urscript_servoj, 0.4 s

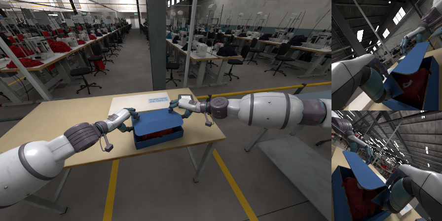R joints -66 111 73 115 157 -1 -79, 711 -174 130, 38 43 -82, 52 63 57, 41, tips 22 28 153, 30 88 155, 6 89 154. L joints 69 57 -56 126 26 -32 41, 684 73 130, 44 -36 -82, -64 52 -57, 41, tips 22 -27 153, 30 -88 155, 6 -88 154. Torso joints 431. Base. Camera 222 -17 575, 76 -15 -63, -20 -98 0
servoj([-1.1509, 1.9447, 1.2734, 2.0092, 2.7422, -0.0175, -1.3776]) # right
rq_move(168) # right
set_thumb([0.022, 0.028, 0.153]) # right
set_index([0.030, 0.088, 0.155]) # right
set_middle([0.006, 0.089, 0.154]) # right
servoj([1.2064, 0.9882, -0.9784, 2.1979, 0.4553, -0.5643, 0.7194]) # left
rq_move(168) # left
set_thumb([0.022, -0.027, 0.153]) # left
set_index([0.030, -0.088, 0.155]) # left
set_middle([0.006, -0.088, 0.154]) # left
set_torso([0.431])
set_base([0.000, 0.000, 0.0000])

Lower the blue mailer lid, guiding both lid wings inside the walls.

servoj([-1.1405, 1.9629, 1.2572, 2.0040, 2.7449, 0.0213, -1.3658]) # right
rq_move(200) # right
set_thumb([0.022, 0.031, 0.153]) # right
set_index([0.030, 0.085, 0.155]) # right
set_middle([0.006, 0.088, 0.154]) # right
servoj([1.2390, 0.9908, -1.0050, 2.1532, 0.5048, -0.5097, 0.6744]) # left
rq_move(171) # left
set_thumb([0.022, -0.029, 0.153]) # left
set_index([0.029, -0.088, 0.155]) # left
set_middle([0.006, -0.089, 0.154]) # left
set_base([0.000, 0.000, -0.0002])
